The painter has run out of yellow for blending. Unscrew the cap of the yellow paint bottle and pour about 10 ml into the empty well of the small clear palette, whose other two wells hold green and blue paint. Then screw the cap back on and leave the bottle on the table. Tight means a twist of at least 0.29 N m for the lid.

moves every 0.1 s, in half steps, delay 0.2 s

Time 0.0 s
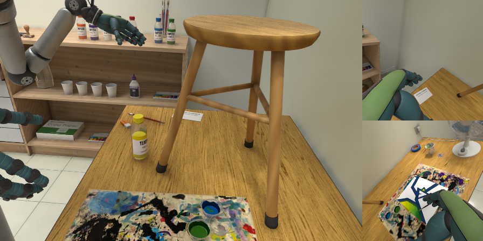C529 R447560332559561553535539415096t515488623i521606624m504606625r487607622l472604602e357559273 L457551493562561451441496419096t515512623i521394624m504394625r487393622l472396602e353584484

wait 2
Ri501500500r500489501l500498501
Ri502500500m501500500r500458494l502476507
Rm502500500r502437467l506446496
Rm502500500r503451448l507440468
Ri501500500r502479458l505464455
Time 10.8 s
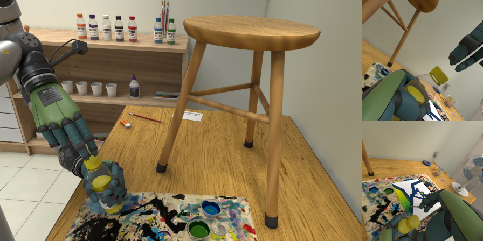C529 R453579361526596505555489417047t515516625i523578625m506578625r490540567l478539560e399545300 L462607354520506402405527483005t516468622i520444623m504453621r488448620l472434608e378594458

R508532503t500501500i500499500m501500500r500500499l501500500
R506522501t500508499i500495500m500495499r500500499l500500499 L500500500500500498500
R504512500t500496501i500500501m500500501r500500501l500500501
hold
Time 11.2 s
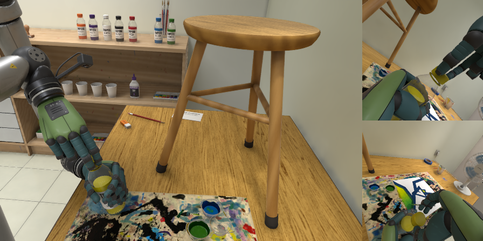C529 R455586362526597505555489417037t515523624i523574625m507575625r490540565l479539559e397548301 L463606354519504402406529483005t516469622i521443624m504453621r488448620l472434608e380593458

Ri500501500r500500501
Rt500502500i500496500m500497500
Rt500505500i500494500m500494500
Rt500506500i500494500
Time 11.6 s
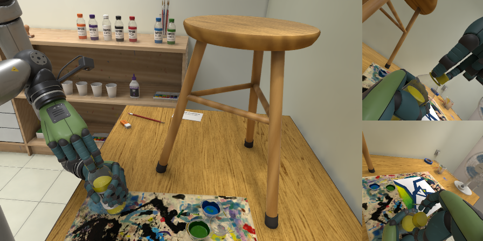C529 R455587362526597505555489417038t515521625i523573626m506574626r490540566l479539559e397549301 L463606354519504402406529483005t516469622i521443624m504453621r488448620l472434608e381593459

Rt500505500i500494500m500495500
Rt500504500i500498500m500494500
Rt500508498i500495498m500496498
Rt502525492i499488496m499489495r500500497l500500498
Rt504538483i497481493m499482491
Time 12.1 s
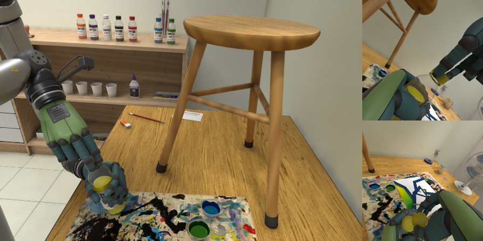C529 R455586362526596505555489417027t515525625i524567626m506567626r490540566l479539559e397549301 L463606354519504402406529483005t515469622i521443624m504453621r488448620l472433608e381593459

Rt505540481i497479493m499480491r500500497l501500497
Rt505540481i497478492m499478490r500500497
Rt504539481r500500497l501501498 Lt501478493l500501500
Rr500500497l500500498
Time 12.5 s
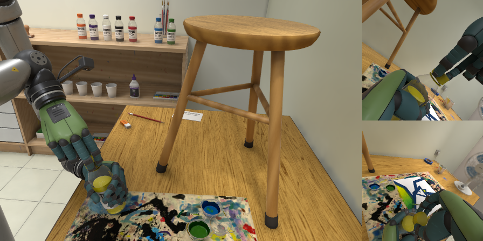C529 R455587362526596505555489417022t516529624i524565625m505567625r490540563l479539557e397549301 L463606354519504402406530483005t515469622i521443624m504453621r488448620l473434608e381593458

Rr500500497l500500498
R498500500500498502500
R498500500496482500500r500501497l500501498e500482482
R500498500490460497500
R500498500482430496500
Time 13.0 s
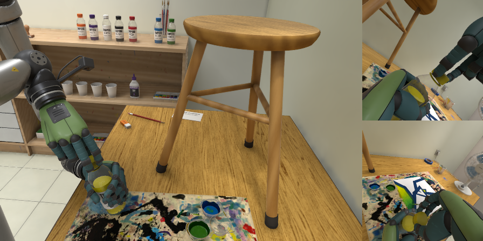C529 R455587362525597505555489417022t516529624i525565625m503566625r490540559l479540554e397549301 L463606354519504402406530483006t515469622i521444623m504453621r488448620l472433609e380593458

R498498500476408495500t500539481m502481491r499501499l500501499e474442423
R498498500472396495500e467428414
R498498500472396495500e464426422
R498496500474396495500t499540480r500502499l500501499e464422430
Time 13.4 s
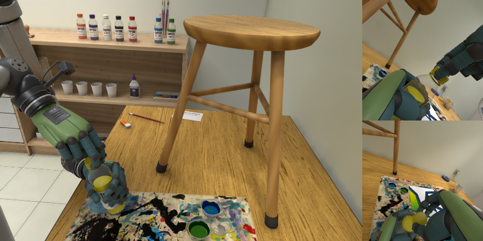C529 R455587361526597504586479453021t520529624i524565625m504565625r490541557l478541552e394540289 L463606354519504402406529483006t515469622i521444623m504453621r488448620l472433609e380593458

R498496500474396495500e472416447 Lt502477493r501502500l500502500
R498498500474394495500e488398466
R498498502474396495500e514370498
R500498504476396495500
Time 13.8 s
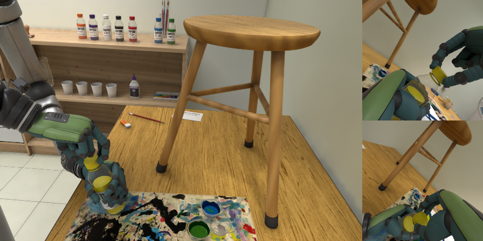C529 R455587361525597504592475531022t515529624i525564625m505567625r490543556l478542551e388523275 L463606354519504402406529483006t515469622i521444623m504453621r488448620l472434609e381593459

R502498504478402498500t505539481m500477490
R504494500480414496500 Li500511496r500504498
R504494498480424496500t508539481i496482493e547396616
R502496500482428498500e533452582
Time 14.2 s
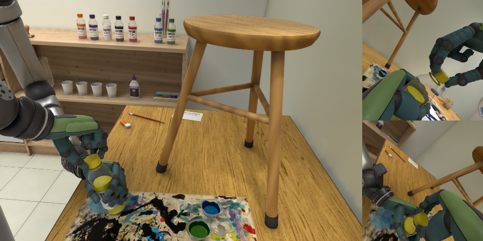C529 R454587361526597505543484589022t511529624i525563625m507568625r490543556l478542551e395492283 L463607354519504402406529483006t516469622i521444623m504453621r488447621l472434609e381593459

R502498502478418498500t510540481e529484564
R500498504474406495500e529508549 Lr500502500l500502500
R500498504472398495500e528528537
R502500504472396497500t510540480i497481492e529546529
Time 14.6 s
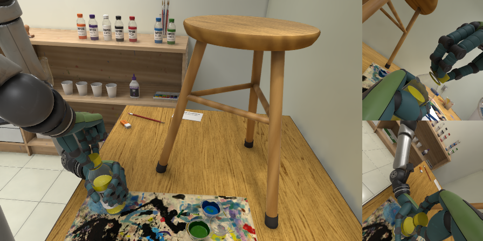C529 R455586360526596505486499599022t511529624i524563625m509568626r490543556l478542551e403478301 L463606354519504402406529483005t517469622i521444623m504453621r488448620l472434609e381593459

R502500504472396497500e529556527 Lt500478492i499510497r501504499
R502500504472396495500e525558527
R502500504472396495500e523560529
R504500504472398495500e521560528
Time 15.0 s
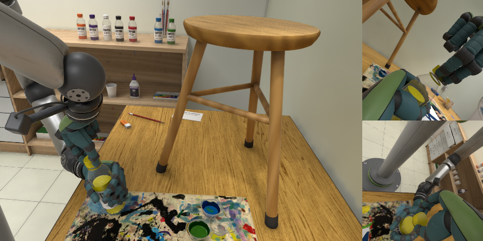C529 R455586360525597505422518560022t514528624i525563625m509567626r490543556l478542551e409486308 L463606354519504402406529483005t516469622i521444623m504453621r488447621l472434609e380593459

R504500504472398495500e517548530
R501500506473398493500e513544526
R501498506477408493500e508542515
R499498506480422496500e505540507
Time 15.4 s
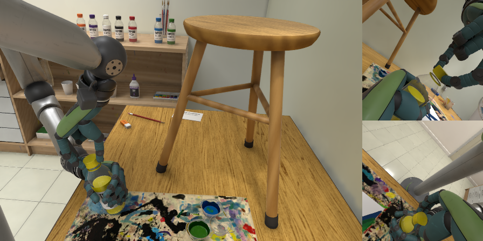C529 R455586360525597505405525485022t516529624i526564625m509567626r490543556l478542551e413497313 L463606354519504402406530483005t516469622i521444623m504453621r488448621l472434609e380593458

R499496506484440496500e502530502
R499494506488458497500t507540481i495479492e500520498
R500496502494476497500e500510498
R500498502e500504500
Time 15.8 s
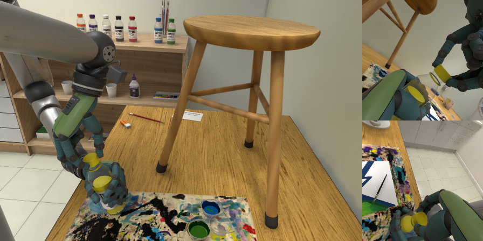C529 R455585361525597505431521431022t516529624i526564625m509567626r490543556l478542551e414505315 L463607354519504402406529483005t516469622i521444623m504453621r488448621l472434609e381593458

hold
hold
R498492500
R496484500 Lt500479494r500504498l501503499
